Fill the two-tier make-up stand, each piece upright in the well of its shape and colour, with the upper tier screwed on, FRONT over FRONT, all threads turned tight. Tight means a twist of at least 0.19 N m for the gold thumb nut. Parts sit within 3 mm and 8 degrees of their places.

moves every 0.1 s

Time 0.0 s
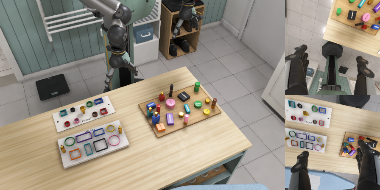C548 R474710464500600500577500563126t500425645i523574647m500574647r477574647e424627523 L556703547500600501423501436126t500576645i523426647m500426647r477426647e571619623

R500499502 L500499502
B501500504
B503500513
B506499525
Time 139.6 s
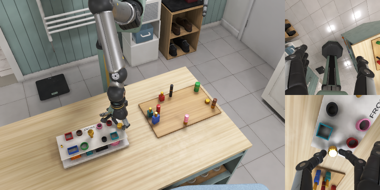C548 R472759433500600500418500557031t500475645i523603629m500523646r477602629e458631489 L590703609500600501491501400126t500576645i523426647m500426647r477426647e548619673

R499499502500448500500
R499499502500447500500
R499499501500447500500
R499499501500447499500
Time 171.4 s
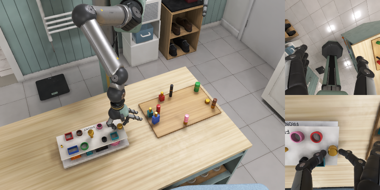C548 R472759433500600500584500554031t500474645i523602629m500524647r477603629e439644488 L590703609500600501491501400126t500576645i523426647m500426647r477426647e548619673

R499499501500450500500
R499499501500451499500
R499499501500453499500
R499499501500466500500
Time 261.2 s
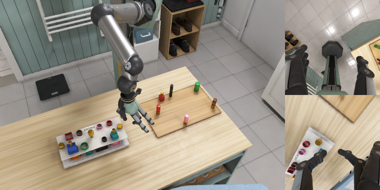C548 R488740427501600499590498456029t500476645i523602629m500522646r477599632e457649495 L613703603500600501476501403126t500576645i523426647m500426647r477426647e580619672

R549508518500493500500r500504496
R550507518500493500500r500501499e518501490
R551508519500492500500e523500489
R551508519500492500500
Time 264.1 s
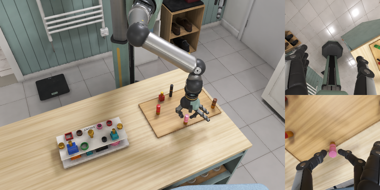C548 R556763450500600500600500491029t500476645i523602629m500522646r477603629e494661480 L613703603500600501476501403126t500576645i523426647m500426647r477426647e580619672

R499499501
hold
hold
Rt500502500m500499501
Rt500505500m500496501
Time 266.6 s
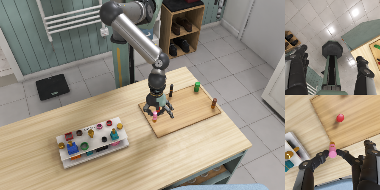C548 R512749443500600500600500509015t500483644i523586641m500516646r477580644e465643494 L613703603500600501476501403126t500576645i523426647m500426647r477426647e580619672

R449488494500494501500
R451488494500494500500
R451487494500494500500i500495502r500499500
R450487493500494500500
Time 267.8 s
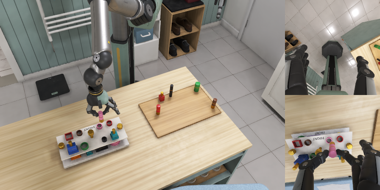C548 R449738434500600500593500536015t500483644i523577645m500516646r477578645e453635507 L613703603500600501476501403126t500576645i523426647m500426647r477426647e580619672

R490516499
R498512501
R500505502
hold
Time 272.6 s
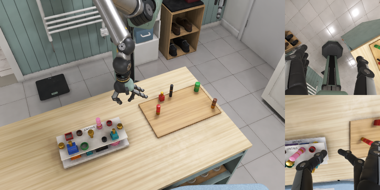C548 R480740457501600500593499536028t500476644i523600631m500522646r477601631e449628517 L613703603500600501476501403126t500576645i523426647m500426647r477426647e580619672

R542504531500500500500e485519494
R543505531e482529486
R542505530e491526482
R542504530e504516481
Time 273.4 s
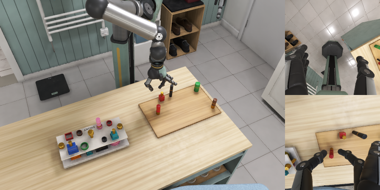C548 R519745483500600499593500537028t500476644i523600631m500522646r477601631e451642503 L613703603500600501476501403126t500576645i523426647m500426647r477426647e580619672

R541505530e533509473
R540504530500500500500e535516471
R537504527e535517474
R528505520e532506484
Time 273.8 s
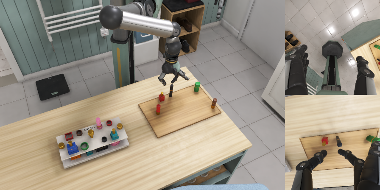C548 R536747495500600499593500537028t500476644i523600631m500522646r477601631e466648491 L613703603500600501476501403126t500576645i523426647m500426647r477426647e580619672

R516507513e522502491
R507506508e512503494
hold
hold
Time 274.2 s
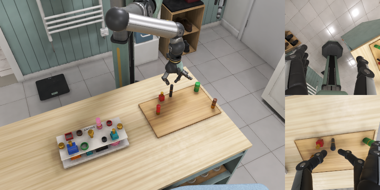C548 R539749498500600500593500536028t500476644i523600631m500522646r477601631e472648488 L612703603500600501476501403126t500576645i523426647m500426647r477426647e580619672

hold
hold
hold
hold
hold
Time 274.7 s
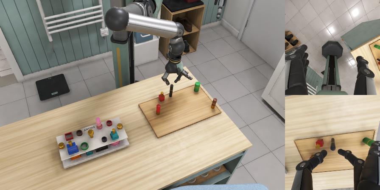C548 R539749498500600500593500537028t500476644i523600631m500522646r477601631e471648488 L613703603500600501476501403126t500576645i523426647m500426647r477426647e580619672

hold
hold
R500508501t500499500i500502498r500502498
R501517501500500501500t500503500i500501499m500494499r500501499
R501519501t500500501i500502498m500499500r500502498
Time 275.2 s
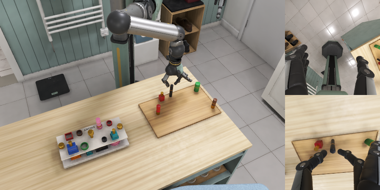C548 R540754498499600500593501537026t500477644i523600632m500520646r477600631e473651487 L613703603500600501476501403126t500576645i523426647m500426647r477426647e580619672

R500515500t500502500m500497499r500502498
R499507501t500507498i500501499m500491497r500500499
Rt500501500i500504496m500501501r500503497
Ri500504496
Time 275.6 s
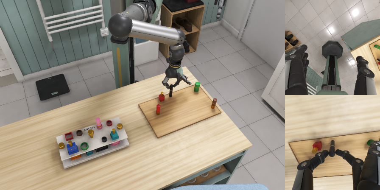C548 R540757497499600500593501537019t500480644i523599632m500516645r477598633e475653485 L612703603500600501476501403126t500576645i523426647m500426647r477426647e580619672

R499499501i500504496m500505502r500502498
Rr500503498
Rt500501500i500503497m500498500r500504497
Rt500505500m500495500
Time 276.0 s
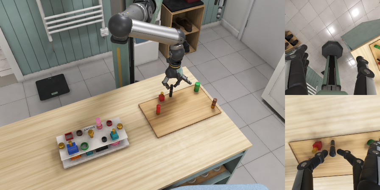C548 R540758497499600500593501537022t500479645i523599632m500519647r477601631e475653485 L613703603500600501476501403126t500576645i523426647m500426647r477426647e580619672

hold
Rm500495500
Rt500504500m500496500
Rt500504498i500503497m500492497r500501499
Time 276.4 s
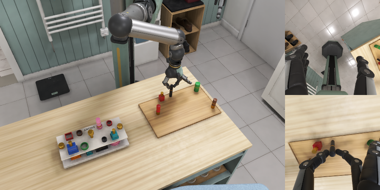C548 R540757497499600500593501537014t500483645i523599633m500515647r477601631e475653485 L613703603500600501476501403126t500576645i523426647m500426647r477426647e580619672

Rt500508497i500500499m500486494r500498502
Rt500512495i500497503m500481491r500494505
Ri500495504r500492506
Ri500495503m500482492r500492506
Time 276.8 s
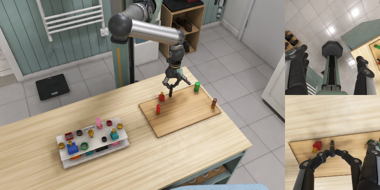C548 R540758497499600500593501537011t500484644i523594636m500513646r477594636e475653485 L613703603500600501476501403126t500576645i523426647m500426647r477426647e580619672

R499497502i500495503r500493505
R499486501i500496503r500493504
R498472500i500493504r500494504
R492461495
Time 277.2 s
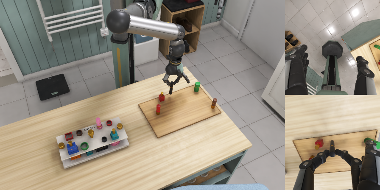C548 R539749497499600500593501537011t500484644i523587641m500513646r477587641e473650487 L613703603500600501476501403126t500576645i523426647m500426647r477426647e580619672

R486456489i500497502r500495503
R477461481i500497502r500497502
R470471474
R466482469i500499501r500499500
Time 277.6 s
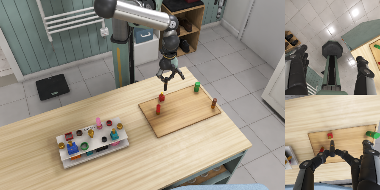C548 R529734487500600499593500537011t500484644i523584643m500513646r477584643e460640498 L612703603500600501476501403126t500576645i523426647m500426647r477426647e580619672

R464488466
R462491466
R463491467500500500500i500504497r500498501
R463491466r500496502
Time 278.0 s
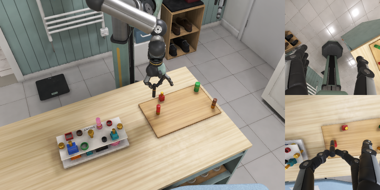C548 R512731471500600500593500537011t500484644i523585642m500513646r477582643e451636507 L613703603500600501476501403126t500576645i523426647m500426647r477426647e580619672

R462492467
R462492466
R462491465
R463491466
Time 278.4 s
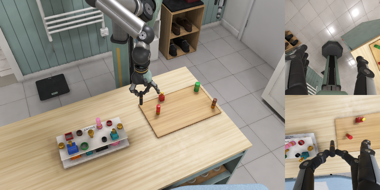C548 R496727455500600500593500537011t500484644i523584643m500513646r477579645e449634511 L613703603500600501476501403126t500576645i523426647m500426647r477426647e580619672

R463491466
R463491466
R462491466
R462492466
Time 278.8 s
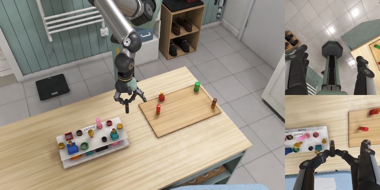C548 R479724439500600500593500537011t500484644i523584643m500513646r477579645e452633510 L613703603500600501476501403126t500576645i523426647m500426647r477426647e580619672

R462492466
R463492466
R463494466
R464503467
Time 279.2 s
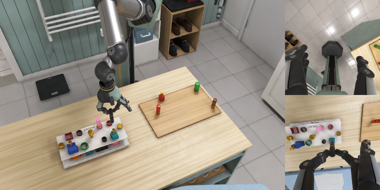C548 R463722423499600500593500537011t500484644i523584643m500513646r477579645e460635502 L613703603500600501476501403126t500576645i523426647m500426647r477426647e580619672

R468514471
R477526480
R487534489499500500500
R494529496
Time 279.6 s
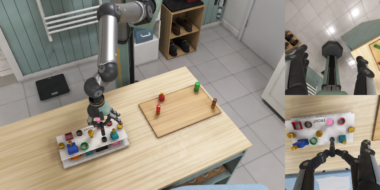C548 R454734415500600500593500537011t500484644i523584643m500513646r477579645e463645493 L612703603500600501476501403126t500576645i523426647m500426647r477426647e580619672

R498519500
R499510502
hold
hold
hold
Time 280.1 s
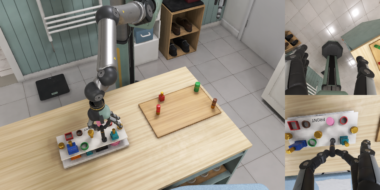C548 R454738415499600500593501537011t500484644i523584643m500513646r477579645e462648492 L613703603500600501476501403126t500576645i523426647m500426647r477426647e580619672

hold
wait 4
R500500501
R501500501
R501501501
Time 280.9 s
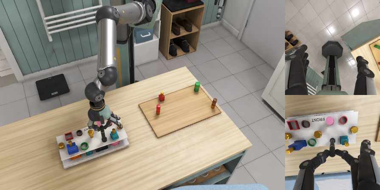C548 R454738415499600500593501537011t500484644i523584643m500513646r477579645e462649492 L613703603500600501476501403126t500576645i523426647m500426647r477426647e580619672

R500502502501500500500
R500502502
R499502501
R499502501
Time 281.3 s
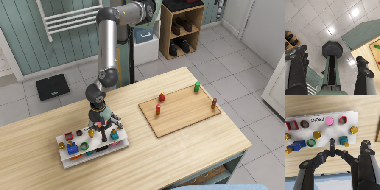C548 R455740415499600501593500537011t500484644i523584643m500513646r477579645e463649491 L613703603500600501476501403126t500576645i523426647m500426647r477426647e580619672

R499503502
R499504502
R499505502
R499505502
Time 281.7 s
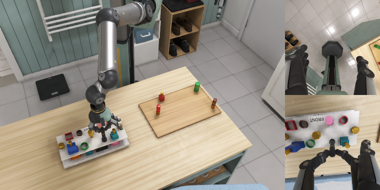C548 R455742415499600501593500537011t500484644i523584643m500513646r477579645e462651491 L613703603500600501476501403126t500576645i523426647m500426647r477426647e580619672

R499504501
R500503501
hold
hold
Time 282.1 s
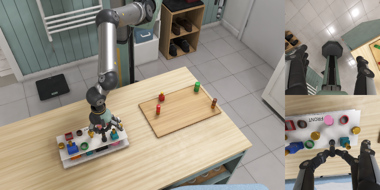C548 R455744415499600501593500537011t500484644i523584643m500513646r477579645e462651491 L613703603500600501476501403126t500576645i523426647m500426647r477426647e580619672

R499499502
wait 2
Rt500510496i500505497m500486494r500499500
Rt500504499i500502499m500494498
Rt500499500i500499500m500501500r500501500
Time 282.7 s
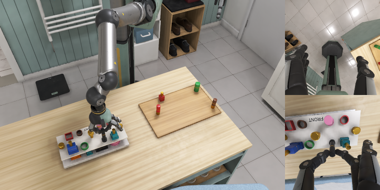C548 R455744415499600501593500537012t500484644i523586642m500514646r477578645e461651491 L613703603500600501476501403126t500576645i523426647m500426647r477426647e580619672

Ri500498501r500501500
Rt500499500
Rt500499500i500498502m500500499
Rt500497500i500502499m500503500r500504498
Rt500492500i500508495m500508500r500509495
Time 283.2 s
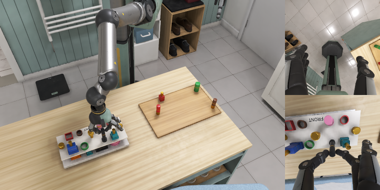C548 R455744415499600501593500537016t500482645i523584643m500516646r477580645e461651491 L613703603500600501476501403126t500576645i523426647m500426647r477426647e580619672

Rt500489500i500511492m500511500r500516490
Rt500492500i500514490m500509500r500516489
Rr500512491
Rr500509493
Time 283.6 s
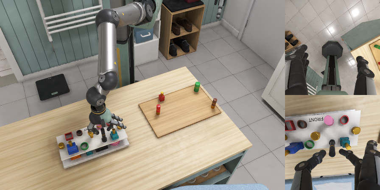C548 R455744415499600501593500537035t500473645i523595636m500526646r477596634e461651491 L613703603500600501476501403126t500576645i523426647m500426647r477426647e580619672

R499497501
R499487501i500504496r500504497
R500475503i500504496
R508470509499497500500
